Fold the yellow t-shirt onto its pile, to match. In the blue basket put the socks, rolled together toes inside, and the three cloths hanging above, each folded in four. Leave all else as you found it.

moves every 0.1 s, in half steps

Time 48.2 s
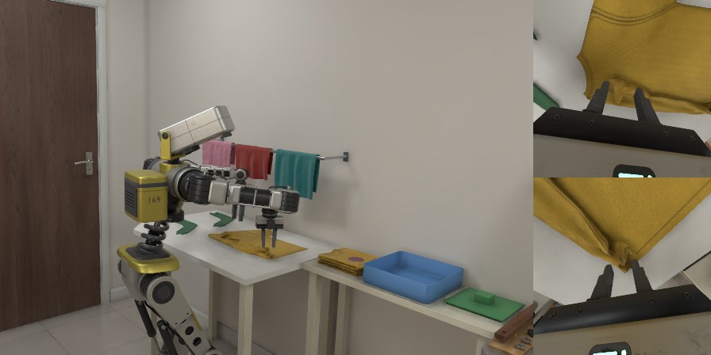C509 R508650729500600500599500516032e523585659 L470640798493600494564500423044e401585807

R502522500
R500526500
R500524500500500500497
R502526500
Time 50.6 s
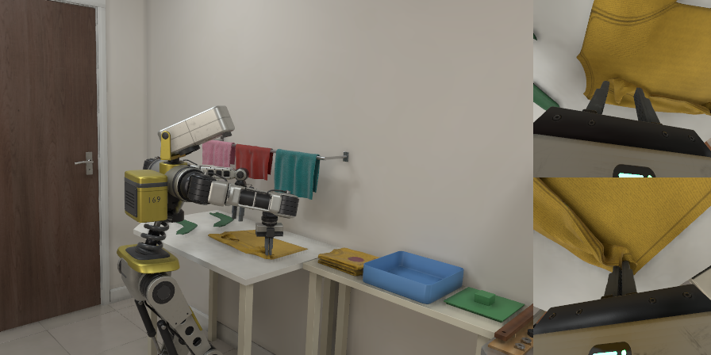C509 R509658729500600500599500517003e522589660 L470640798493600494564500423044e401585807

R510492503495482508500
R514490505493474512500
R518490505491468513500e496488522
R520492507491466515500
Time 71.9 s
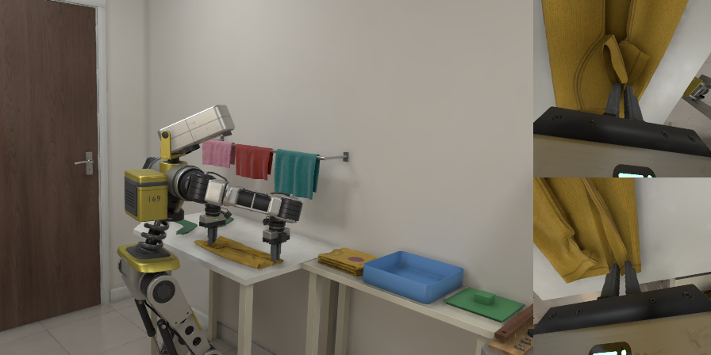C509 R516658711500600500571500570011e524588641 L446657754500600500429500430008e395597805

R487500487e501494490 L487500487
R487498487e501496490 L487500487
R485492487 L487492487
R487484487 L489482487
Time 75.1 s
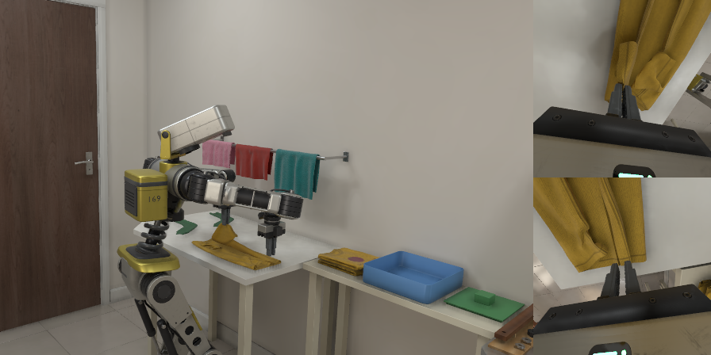C509 R511651706500600500571500570011e524584636 L460637767500600500429500430004e400587807

L541482541
L541484541
L534488535
L522492524
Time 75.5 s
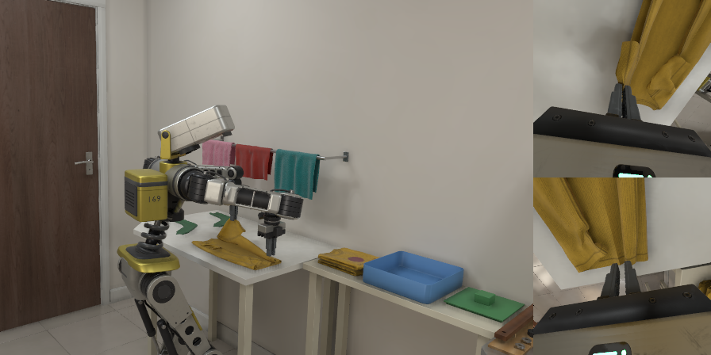C509 R511651706500600500571500570011e524584636 L468634775500600500429500430004e403585806

L511496511
L504498504
hold
hold
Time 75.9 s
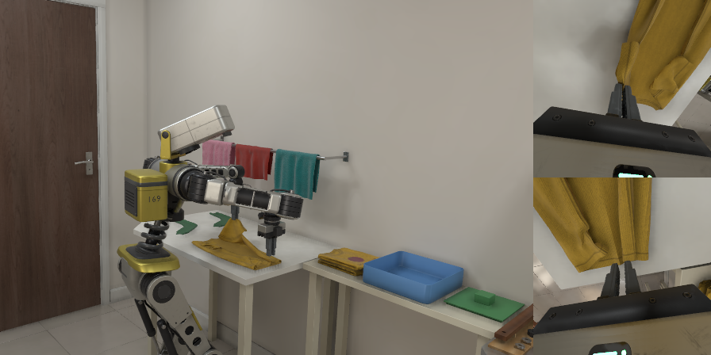C509 R511651706500600500571500570011e524584636 L469634776500600500429500430004e404585806

hold
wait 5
L493508491
L485514483
L476522476
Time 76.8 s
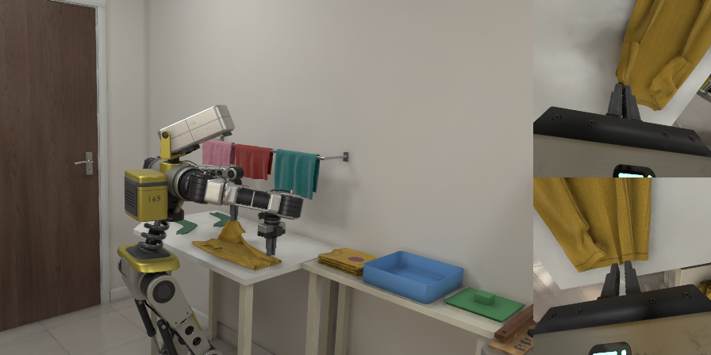C509 R511651706500600500571500570011e524584636 L467635774500600500429500430004e403586806

L470528472
L466532469
L468532470498502500500
L470532470
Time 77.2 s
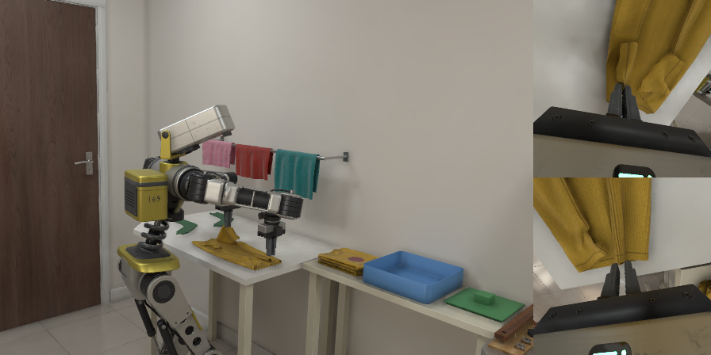C509 R511651706500600500571500570011e524584636 L460642768500600500429500430004e399589806

L470534470
L470536470
L470536472
L470538474
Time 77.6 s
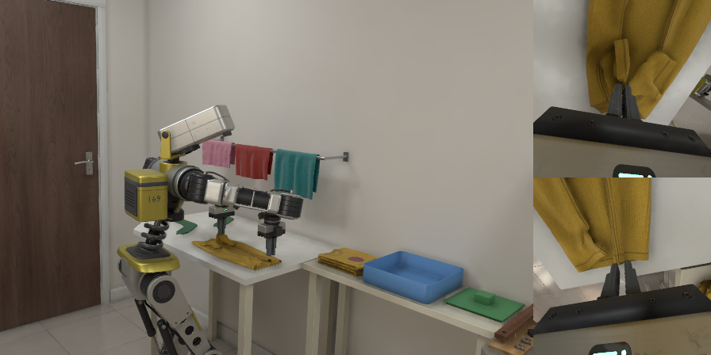C509 R511651706500600500571500570011e524584636 L454649761500600500428500430004e397593806

L472536474e494512498
L480528478
L487520485
L493512491
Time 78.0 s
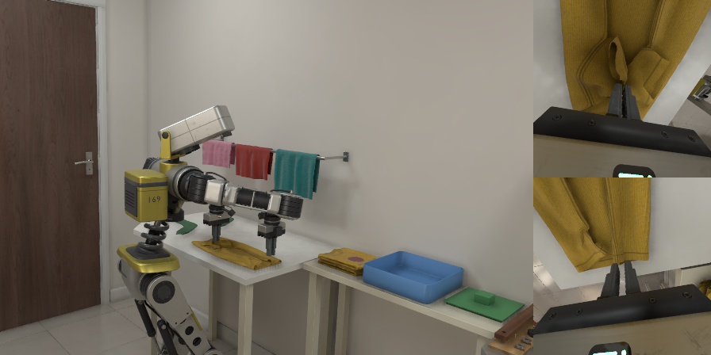C509 R511651706500600500571500570011e524585636 L449655757500600500428500430004e396596805

hold
hold
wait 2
L500500500500500500524
hold
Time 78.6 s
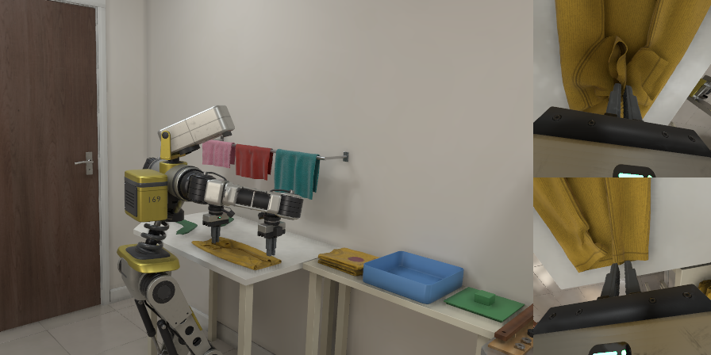C509 R511651706500600500571500570011e524585636 L449656756500600499428500430021e396596805

hold
hold
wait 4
L498476500502498500500
L496452498502498500503
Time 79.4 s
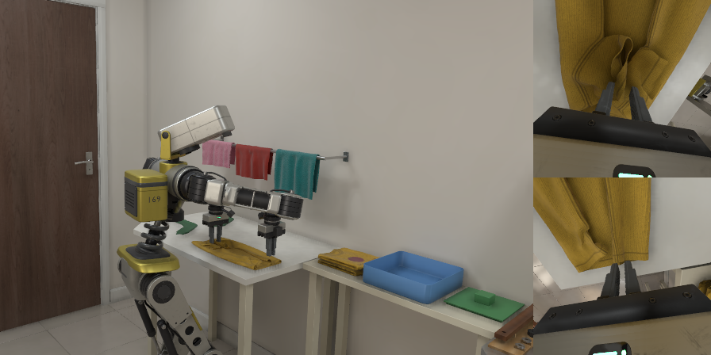C509 R511651706500600500571500570011e524585636 L449656756500600500428500430028e396595805

L504446496
L514450497
L530454496
L538460495
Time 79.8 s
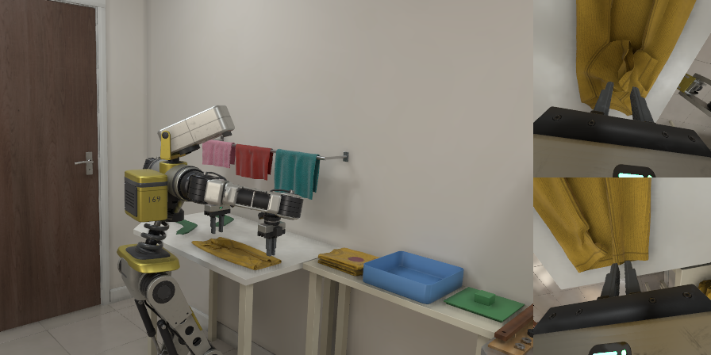C509 R511651706500600500571500570011e524585636 L452643756500600500429500430031e400591806

L526476496
L510492499500500500503
hold
hold
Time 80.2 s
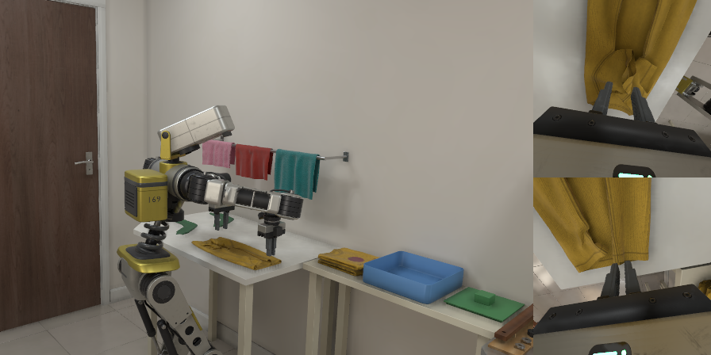C509 R511651706500600500571500570011e524585636 L455640755500600500429500430034e404590805

hold
hold
R494500504500508500508 L496502500500508500500
R487500509500518500522 L494502500500518500496
R481500513500524500500 L492506501500528500500
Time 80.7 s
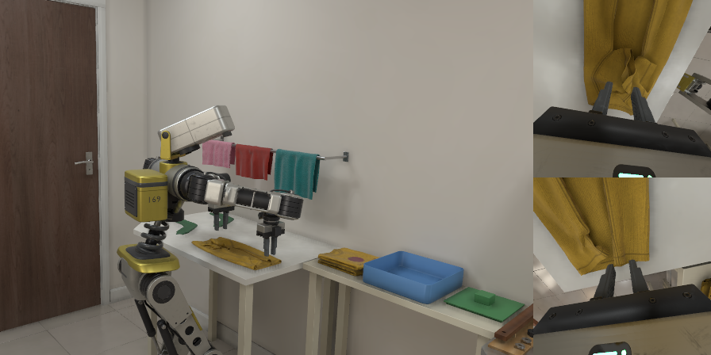C509 R510651707500600500575500566033e524585637 L455640755500600500425500434029e403590805

R477500516500530500514 L490510501500534500500
R473502518500532500500 L490514501500536500500
R473502516500532500514 L490518501500538500496
R473502516500532500500 L492524499500538500500
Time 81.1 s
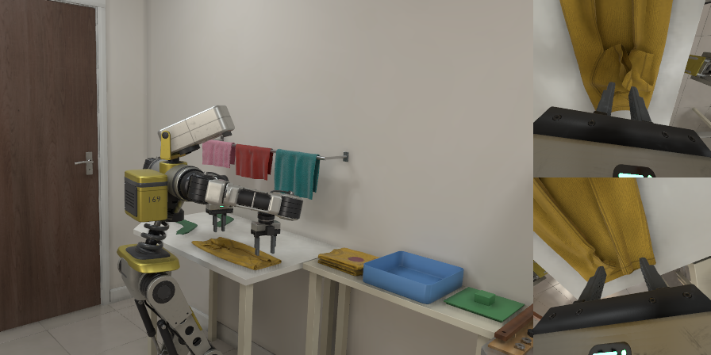C509 R504651710500600500588500547061e524587642 L453643756500600500410500456026e401591806

R475502516500534500512 L492526499500538500497
R475504516502532500500 L494528502498538500500
R475508514502532500503e499504520 L496530502498536500500
R473520514500530500500 L496536502500534500500
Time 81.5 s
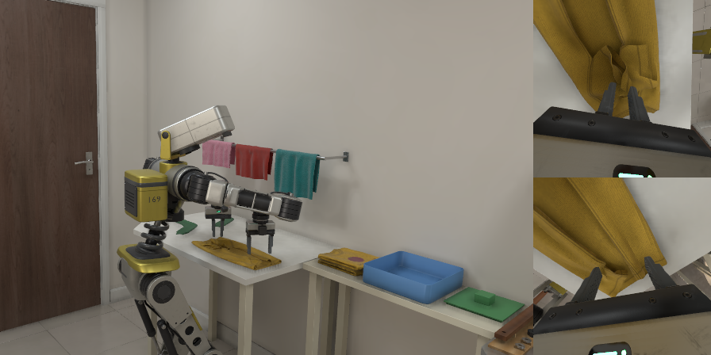C509 R499652714500600500597500524076e524589646 L451649756500600499402500483023e399592806

R475530514500526500500 L498540502500530500500
R481532511500520502500 L500536502500522500500
R487526507500514502500 L500528500500512500500
R494514504500508500500 L498516500500506500497
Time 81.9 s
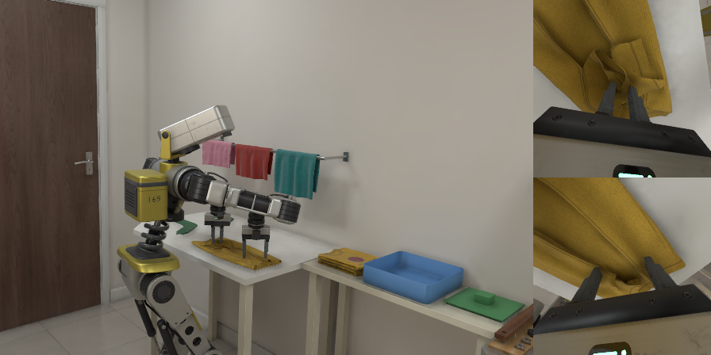C509 R495658716500600500600500509076e523592650 L451657756500600499400500500023e399595805

L500506500500502500496
hold
L500500500500500500503
hold
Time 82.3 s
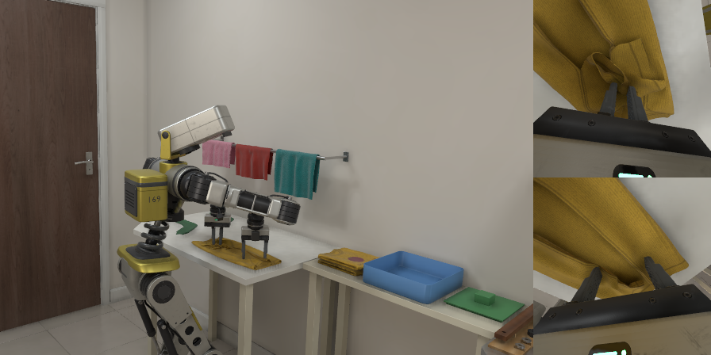C509 R494659716500600500600500508076e523593651 L451658756500600499400500501022e398595805

hold
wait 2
R500502500
R500504500 L500502500
R500504500
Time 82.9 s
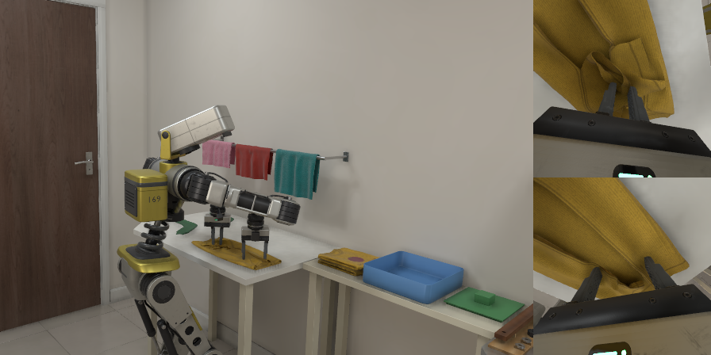C509 R494659716500600500600500508076e523593651 L451658756500600500400500501022e398595805

R500504500 L500502500
R500504500 L500502500
R500504500 L500504500
R500504500
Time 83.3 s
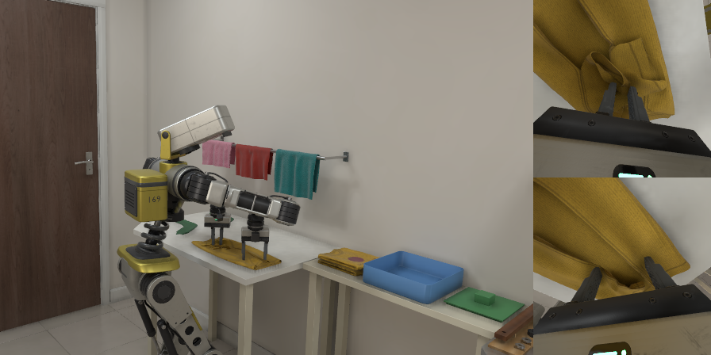C509 R494660716500600500600500508076e522593651 L451658756500600500400500501022e398596805

R500504500
hold
L500502500
R500504500
L500502500
L500502500
hold
L500502500
hold
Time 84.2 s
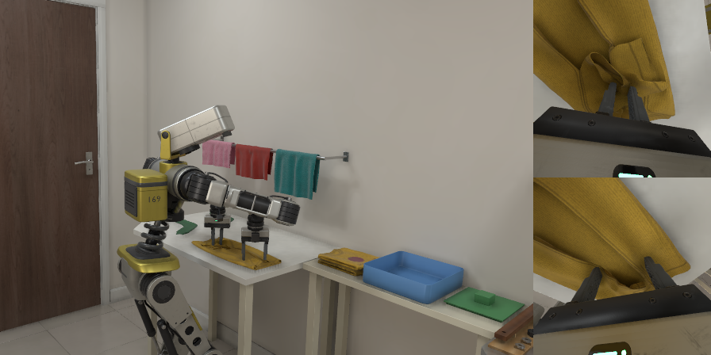C509 R494660716500600500600500508076e522594651 L451659756500600500400500501022e398596805

hold
R500502500
L500502502502500498500
hold
R500504498
R502504502500496500500 L500502500500496500500
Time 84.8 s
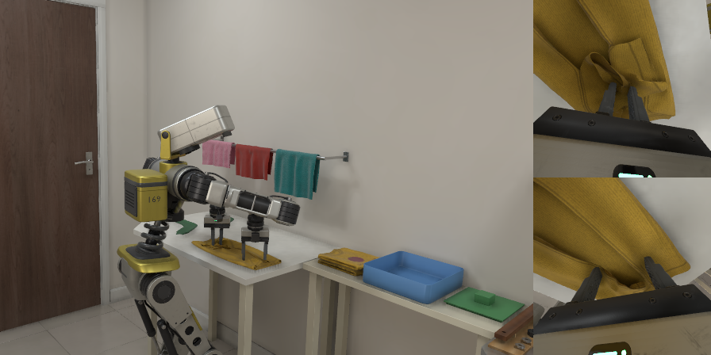C509 R494660716500600500600500508076e522594651 L451659756501600500400501501022e398596805

R507502509500492500500 L498504500500492500500
R513502515500488500500 L498502498500488500500
R516504521500484500500 L496502496500486500500
R518504523500482500500 L494502494500484500500
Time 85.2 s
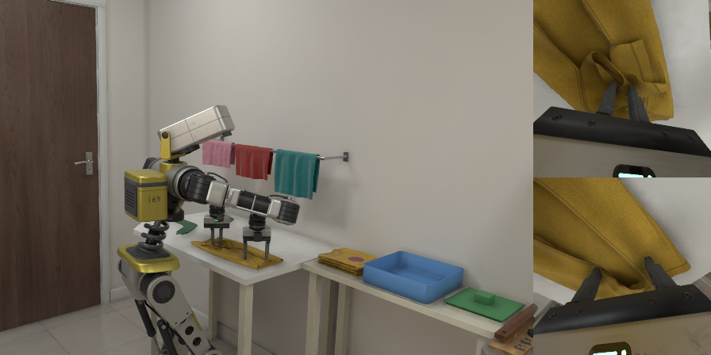C509 R496660719500600500599500516076e522593653 L450659756501600501400501493021e398597805

R518502525500482500500 L494502494500482500500
R520504528500482500500 L496504494498480502500
R520504530502478500500 L497504492498478500500
R520504534502476500500 L495502490500476500500
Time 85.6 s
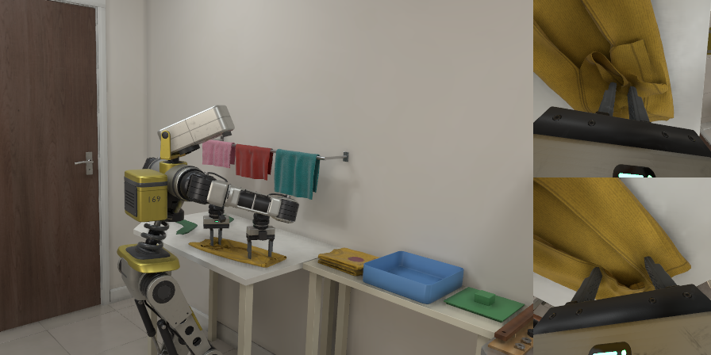C509 R500660724500600500595500530076e522593657 L450659755500600500402501478021e398598804

R519504536500476500500 L495504488500476500500
R519504538500476500500 L497504488500476500500
R519504540500474500500 L497504488498474500500
R517504541500472500500 L497504486498472500500
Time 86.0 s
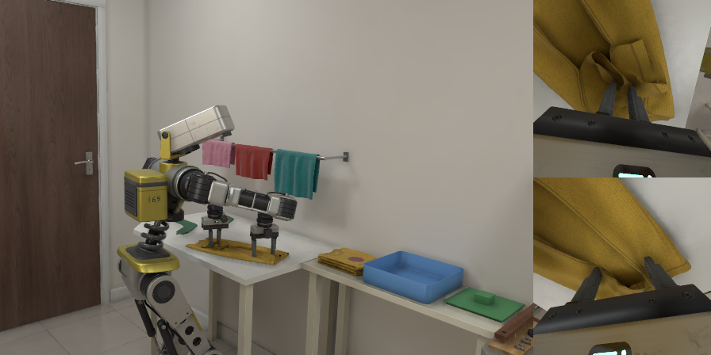C509 R504660732500600500589500546076e520592663 L449659752500600501408501461021e398600803

R517504543500470500500 L497504484498470500500
R515504543502470500500 L499504482500470500500
R511504543502470500500 L499504480500470500500
R509504545500470500500 L501504480500470500500
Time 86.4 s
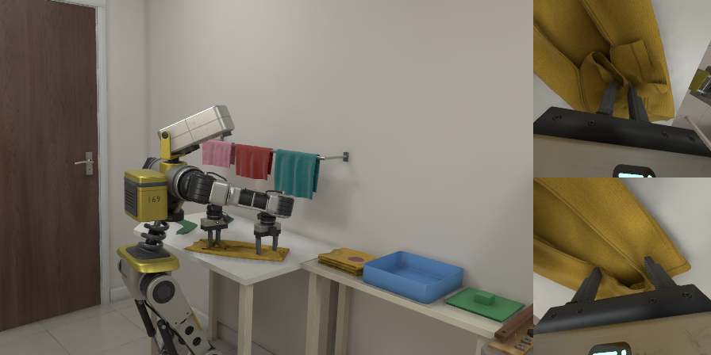C509 R507660741500600500577500564076e518592671 L448659749500600501418501442021e400602802

R507504547500468500500 L501504480498470500500
R503504544502468500500 L502506478498468500500
R499504542502468500500 L504504476498468500500
R497504542500468500500 L504504476500470500500
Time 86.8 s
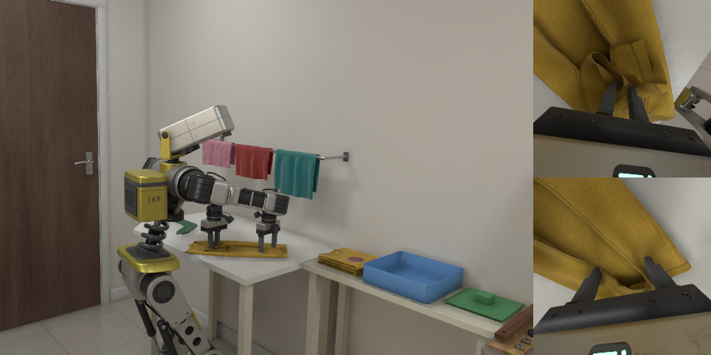C509 R507660749500600500562500578076e514592679 L449659745500600500432500427021e403605800

R495504542500468500500 L506506478500470500500
R491504539500470500500 L506504476500470500500
R489506537500470500500 L506504476500470500500
R487506537502470500500 L506504476498470498500
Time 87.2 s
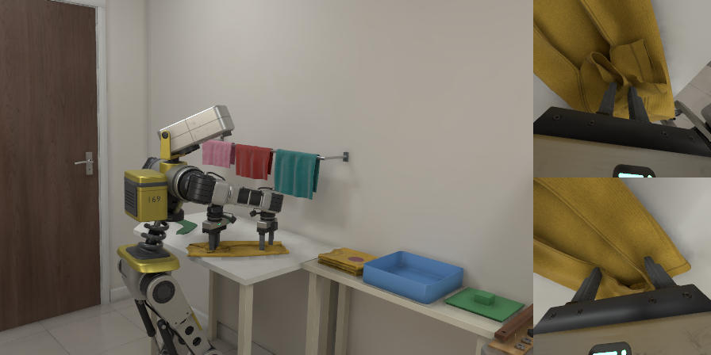C509 R506660758500600500541500591076e508592687 L450659740500600501451501413021e407609797

R485504535502472500500 L508504479498470498500
R484506531500472500500 L508504479500472500500
R482506529500474500500 L510504479500474500500
R480504527500474500500 L509504481500476500500
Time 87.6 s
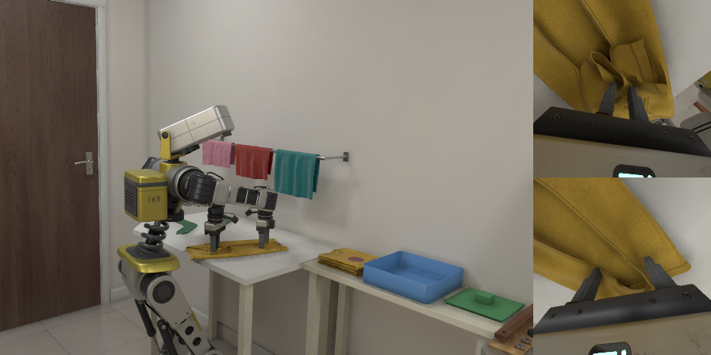C509 R503660764500600500522500598076e503592694 L451659736500600501470501405021e410613794

R480506525500476502500 L509504483498476500500
R480506523500478502500 L507504484498478500500
R480504521500480500500 L507504484500480500500
R481506519500480500500 L509504487500480498500
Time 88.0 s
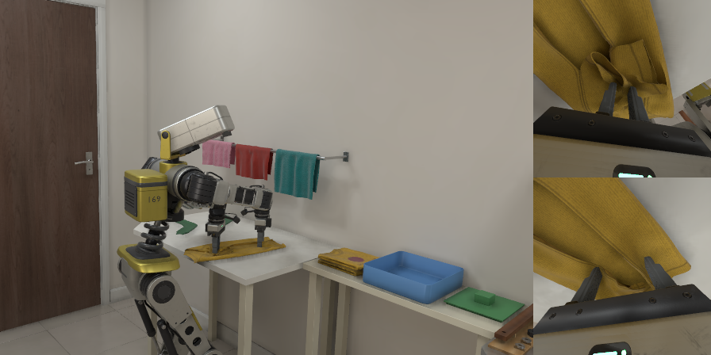C509 R499660769500600500506500600076e498592698 L453659732500600500486500401021e413615791

R483506515500482500500 L509504487500482498500
R483504513500484500500 L509504489500484500500
R485506513500486502500 L509504491500486500500
R489506509500488502500 L504504494500490500500
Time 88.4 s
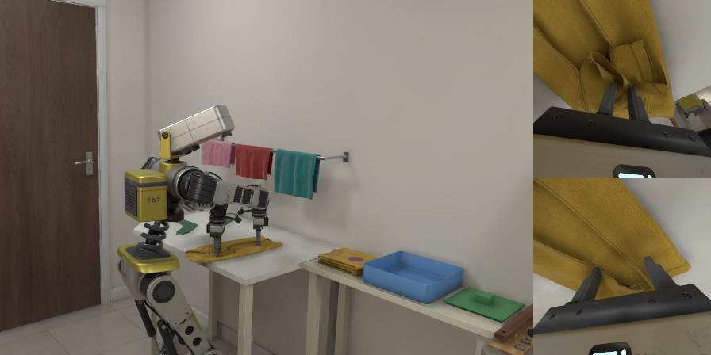C509 R496660772500600500495500600076e494592701 L455659730500600501497501400021e415617789

L502504496
hold
hold
hold
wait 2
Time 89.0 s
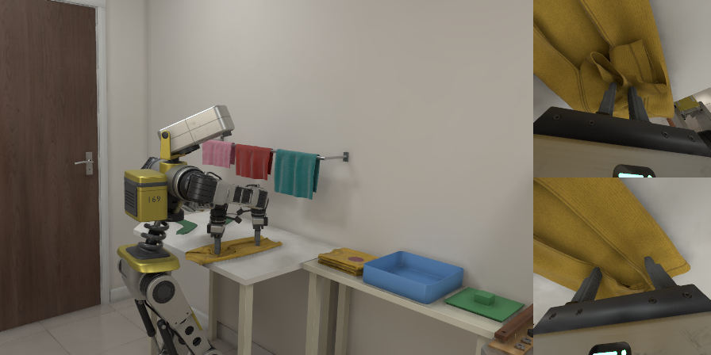C509 R495660773500600500492500600076e494592702 L455659730500600501499501400021e415617788

R498482498500508500496 L500484502498506500504e507480511
R496460494502518500490 L500464504498514500508e518458521
R499454488504526500500 L499458508502524498500e522444526
R501460482504530498497 L497462512504530498503e518444523
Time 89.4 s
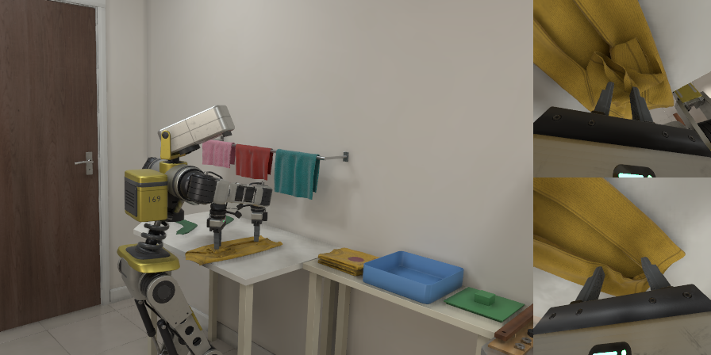C509 R495653771501600502506498600063e498589699 L455652731501600501487501401032e418610792

R502468474506534498500 L499470518506530496500e508454523
R500474468506534498496 L499476520506530496500
R503478460506534498500 L501478520506530496500
R503480454506534496495 L500480524506530496505
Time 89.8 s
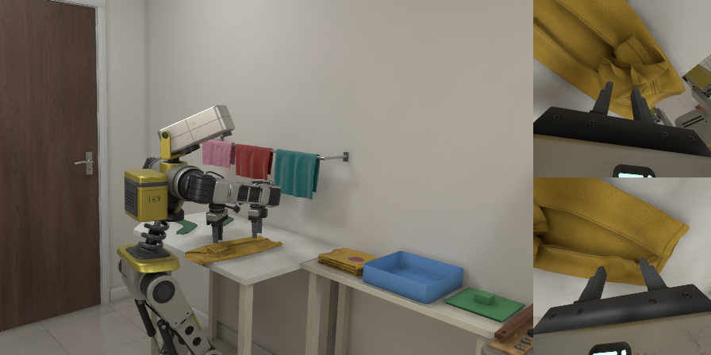C509 R495647763504600506531493595054e507587691 L454647735504600505465506407037e419602795

R504482446506534496500 L502484526508532497500
R504486440506534498496 L502486528508532497503
R505488432506536498500 L502488530508530497500
R505492426506534498496e535496434 L504490532508530497500
